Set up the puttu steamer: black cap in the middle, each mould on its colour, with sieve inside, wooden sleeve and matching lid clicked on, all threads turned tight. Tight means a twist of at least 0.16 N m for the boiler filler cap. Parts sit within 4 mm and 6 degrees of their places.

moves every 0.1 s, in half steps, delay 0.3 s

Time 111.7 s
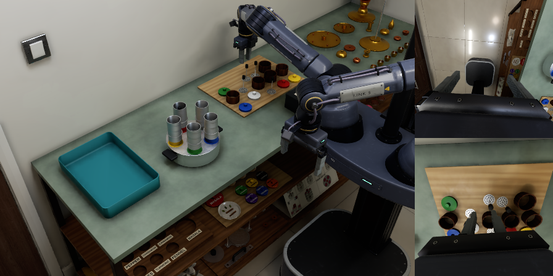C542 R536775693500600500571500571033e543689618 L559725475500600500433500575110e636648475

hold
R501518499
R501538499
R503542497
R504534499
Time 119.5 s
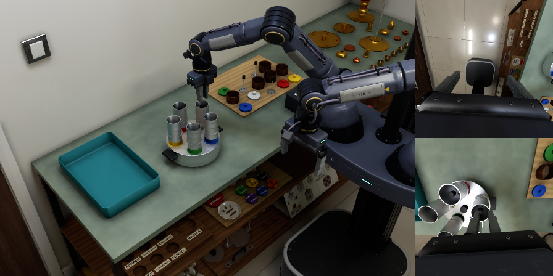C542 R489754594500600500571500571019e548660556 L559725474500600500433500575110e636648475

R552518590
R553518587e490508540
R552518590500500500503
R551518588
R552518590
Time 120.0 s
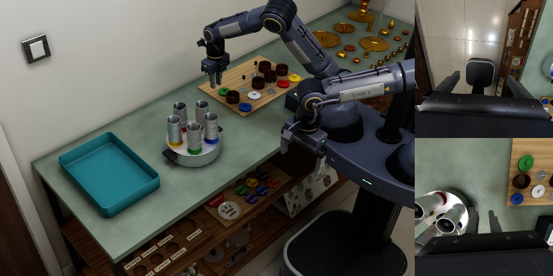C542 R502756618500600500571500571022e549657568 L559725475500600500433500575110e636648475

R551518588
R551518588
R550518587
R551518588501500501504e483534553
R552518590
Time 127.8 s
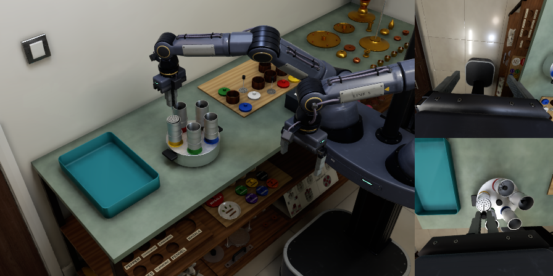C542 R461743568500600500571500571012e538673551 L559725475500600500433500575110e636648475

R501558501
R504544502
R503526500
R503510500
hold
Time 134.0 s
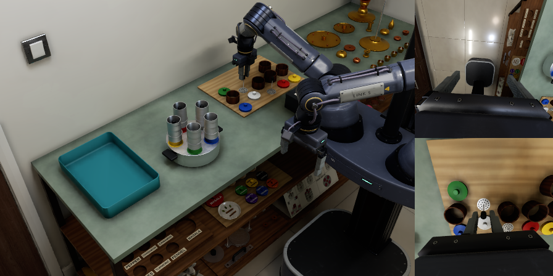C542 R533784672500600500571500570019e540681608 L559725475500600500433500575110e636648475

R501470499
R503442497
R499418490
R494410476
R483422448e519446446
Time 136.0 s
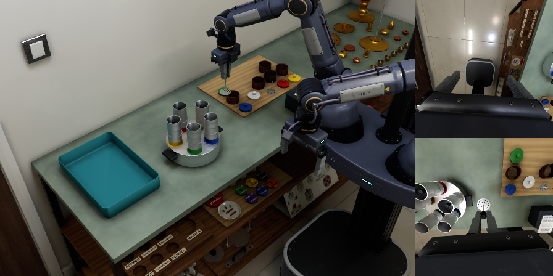C542 R509742609500600500571500570012e567646572 L559725475500600500433500575110e635648475

R468482403
R468484406
R474486419
R480490435
R488494462
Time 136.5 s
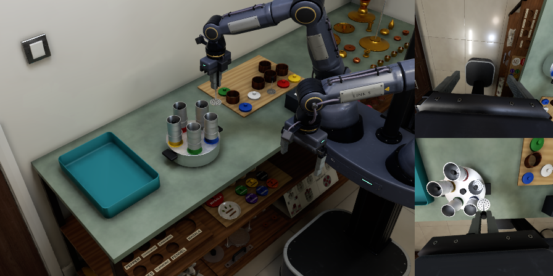C542 R500735582500600500571500570012e569646560 L559725475500600500433500575110e635648475

hold
hold
hold
hold
hold
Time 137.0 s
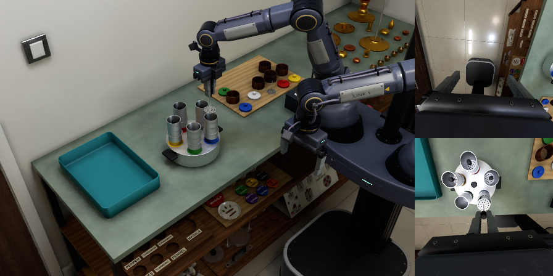C542 R495734571500600500571500570012e567648553 L559725475500600500433500575110e636648475

R506520500
R507542502
R506548500
R503550500
R503562500e470522481
R503572500
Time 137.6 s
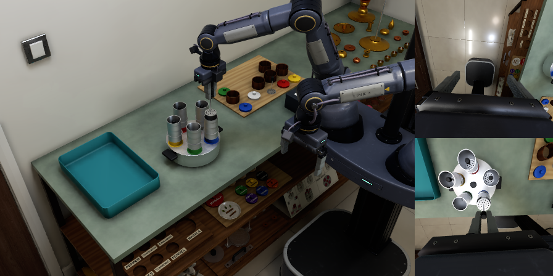C542 R496738571500600500571500571012e566649553 L559725475500600500433500575110e636648475

R501568499
R504560499
R504542499
R503526500
R503512500
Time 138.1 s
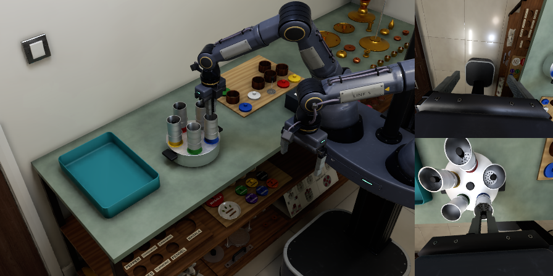C542 R496756571500600500571500570012e558655549 L559725475500600500433500575110e636648475

hold
hold
R503498500
R503498500500500500510
R503498500500500500507
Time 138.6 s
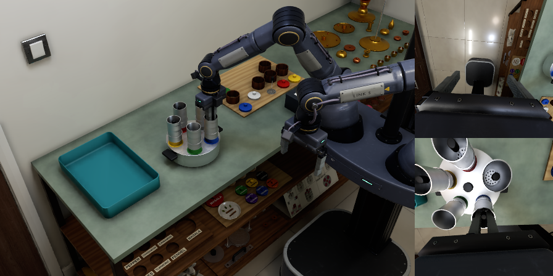C542 R496763571500600500571500570012e554657548 L559725475500600500433500575110e636648475

hold
hold
hold
hold
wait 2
R503468500
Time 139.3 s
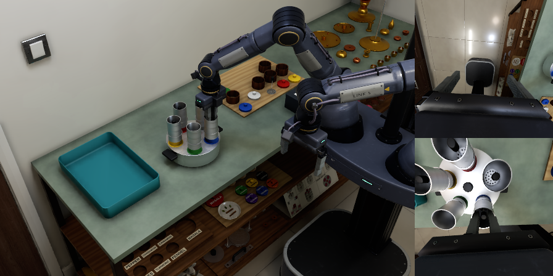C542 R496763571500600500571500571019e554657548 L559725475500600500433500575110e636648475

R507442505
R525442528
R542460556500500500503
R553486576e526476541
R561510585e516484542
R564520585
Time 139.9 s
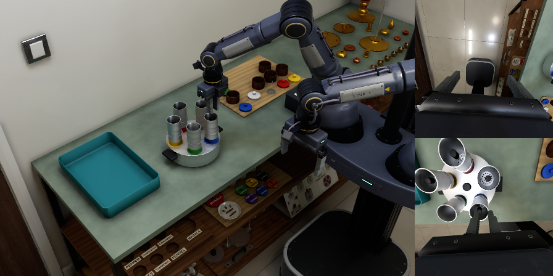C542 R499753575500600500571500571019e560653551 L559725475500600500433500575110e636648475

R563520583
R563520583
R564520588500500500503
R561518585
R563520583
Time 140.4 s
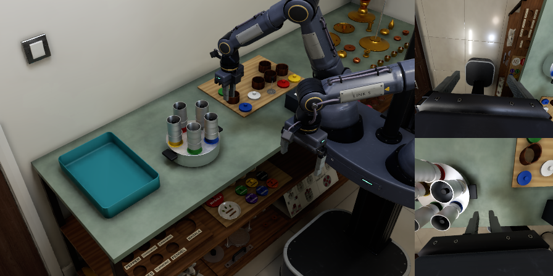C542 R515757598500600500571500571022e565647565 L559725475500600500433500575110e636648475

R564520585
R563520586501500499503
R563520586
R561520585
R561520585
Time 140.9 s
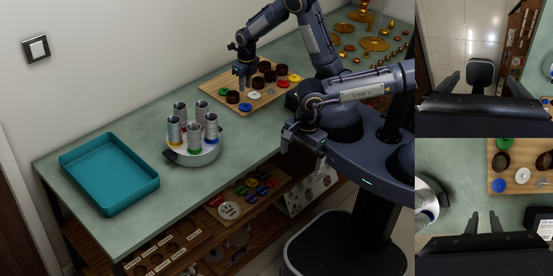C542 R532763622500600499571501571028e566647579 L559725475500600500433500575110e635648475

R561520585500500500503
R564520585e462538547
R565520586
R563520586
R563520586501502501503
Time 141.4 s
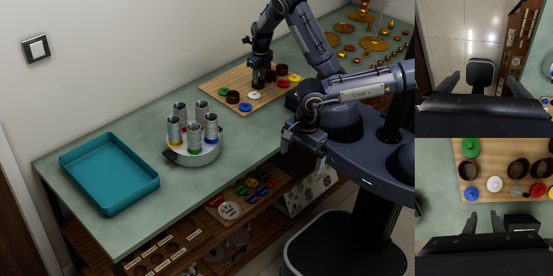C542 R548769645500600499571500571031e559653590 L559725475500600500433500575110e635648475

R555516571
R545512557
R525506531
R509502510
hold
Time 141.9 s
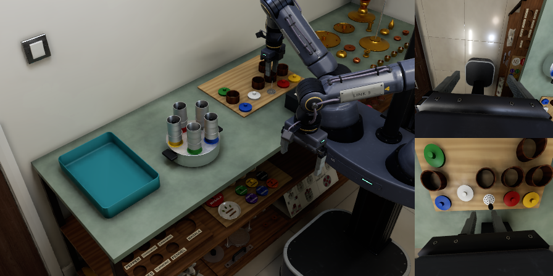C542 R563774666500600500571501570034e553665606 L559725475500600500433500575110e635648475

hold
R501518499
R503538497
R503542497
R503534500
R501518499
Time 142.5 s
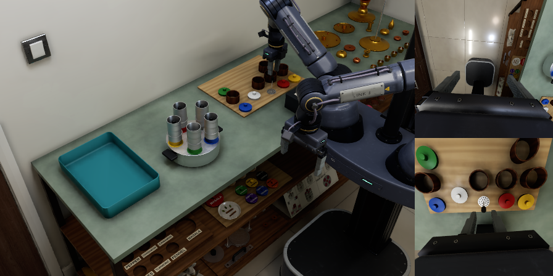C542 R565777669500600500571500570034e552668610 L559725475500600500433500575110e635648475

hold
hold
hold
R503498500500500500466
hold
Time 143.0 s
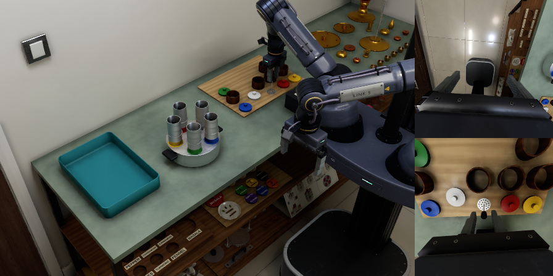C542 R565784669500600500571500570034e551672613 L559725475500600500433500575110e635648475

hold
hold
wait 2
R503494500
R503468500
R500438497
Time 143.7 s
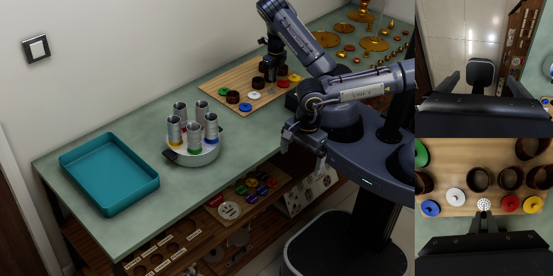C542 R565784669500600500571500570012e551672613 L559725475500600500433500575110e635648475

R492416485e517452456
R481408472
R463428450
R446450427
R441466418
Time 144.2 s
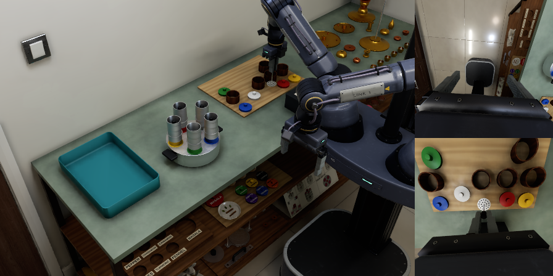C542 R563770667500600500571500570012e553665607 L559725475500600500433500575110e635648475

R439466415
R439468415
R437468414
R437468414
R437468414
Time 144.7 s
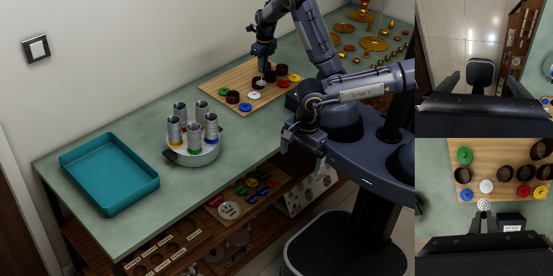C542 R548758647500600500571500570012e566650591 L559725475500600500433500575110e635648475

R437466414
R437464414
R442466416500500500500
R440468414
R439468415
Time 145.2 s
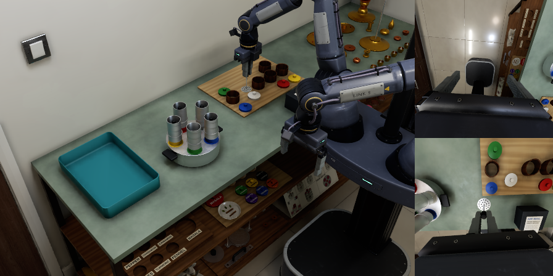C542 R530749624500600500571500570012e584643592 L559725475500600500433500575110e635648475

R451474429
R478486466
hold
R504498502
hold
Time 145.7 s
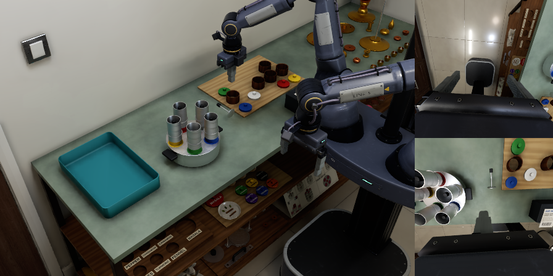C542 R515742603500600501571499571000e582643590 L559725474500600500433500575110e635648475

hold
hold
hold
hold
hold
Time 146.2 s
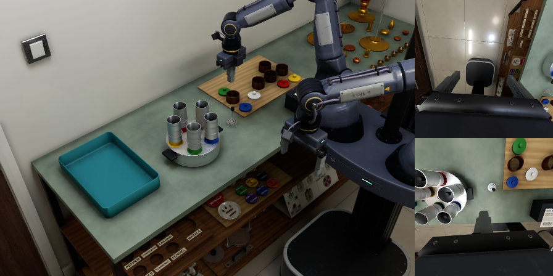C542 R515742603500600500571500570000e581643590 L559725475500600500433500575110e635648475

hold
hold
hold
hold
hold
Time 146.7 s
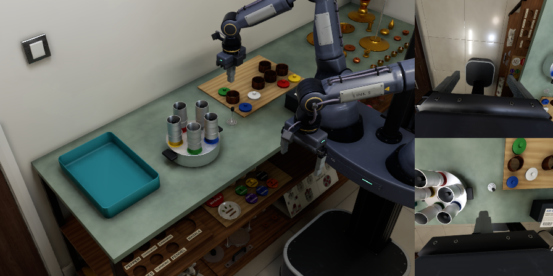C542 R515742603500600500571500570000e581643590 L559725475500600500433500575110e635648475

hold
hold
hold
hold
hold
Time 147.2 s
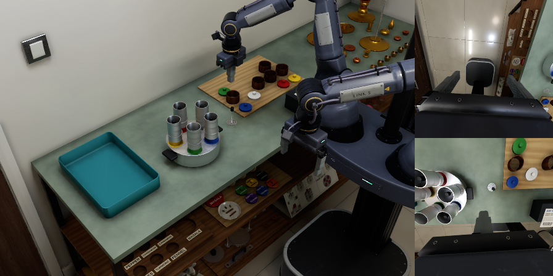C542 R515742603500600500571500570000e581643590 L559725475500600500433500575110e635648475

R505526512500500500510
R507556523500500500517
R508578530
R509590537500500500527
R510594539
R510594539500500503518
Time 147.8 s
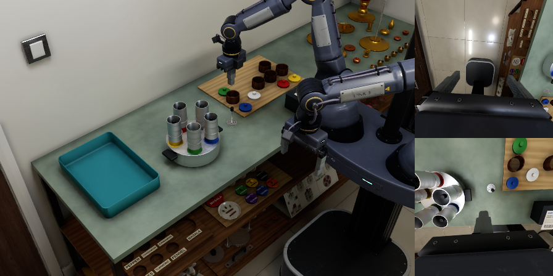C542 R515748605500600500571500571000e576644586 L559725475500600500433500575110e635648475

R509580535
R510564529
R505534514
R504510504
hold
